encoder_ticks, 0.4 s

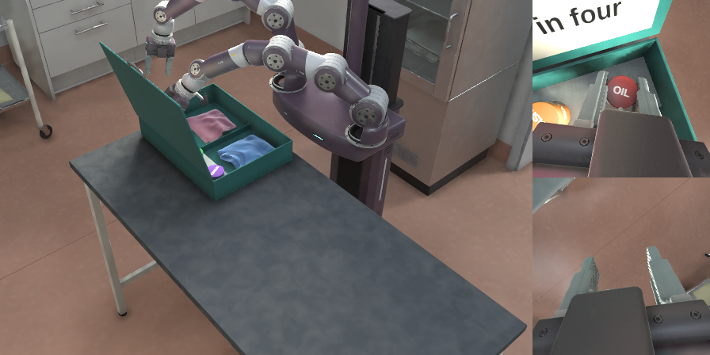R joints 48 14 30 79 7 46 -118, 386 -521 127, 20 -9 -98, 89 -40 22, 60. L joints -55 53 11 56 -41 28 59, 502 -322 86, 60 -31 -74, -46 -89 0, 33. Torso joints 615. Base. Camera 1283 1208 1317, -47 -58 -66, -78 63 0
2593,2204,2386,2952,2127,2568,707,60,1422,2647,2171,2680,1582,2372,2715,33,615,0,0,2048

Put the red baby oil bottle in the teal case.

2593,2203,2386,2952,2127,2568,707,60,1421,2654,2181,2676,1565,2363,2734,23,615,0,0,2048
